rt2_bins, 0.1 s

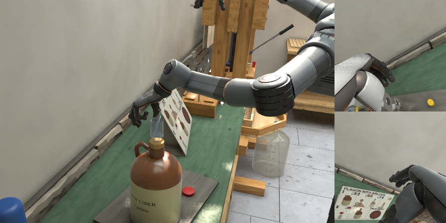R 557 33 1479, 0 0 -100, 100 0 0, 96, tips 17 -13 122, 29 106 123, 6 107 125, -18 107 121. L 563 451 1113, -2 0 -100, -88 -48 2, 33, tips 17 -22 123, 26 -72 124, 6 -72 124, -13 -40 67. Camera -70 1270 1622, 50 -76 -41, -83 -56 3

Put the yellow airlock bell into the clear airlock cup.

0 128 128 128 128 128 128 0 128 128 128 128 128 128 128 128 128 128 128 128 130 126 110 128 128 129 165 128 128 128 128 128 128 128 128 128 128 128 128
